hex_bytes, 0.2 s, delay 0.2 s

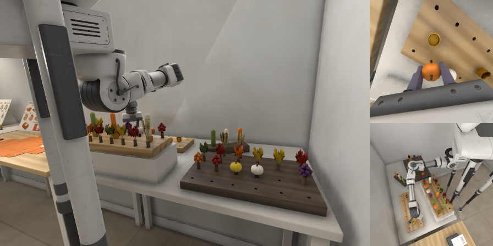R -320 298 1068, 0 100 -1, 93 0 38, 39. Base. Camera 382, -1 23 97, 100 5 0

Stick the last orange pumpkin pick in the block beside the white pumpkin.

8017FF841800800800B12800800800
